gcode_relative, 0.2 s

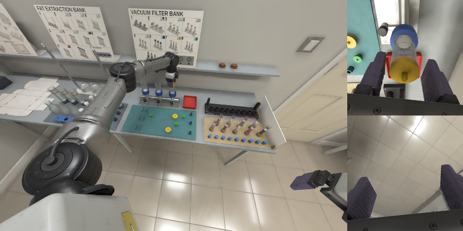R 464 -138 1199, 0 0 -100, 0 -100 0, 94. L 576 625 974, 1 0 -100, 80 60 0, 53. Head 55 54. Camera 201 60 1516, 33 48 -81, 82 -57 0

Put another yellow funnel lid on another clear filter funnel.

T2 G91 G1 X-1.1 Y-1.7 Z12.3
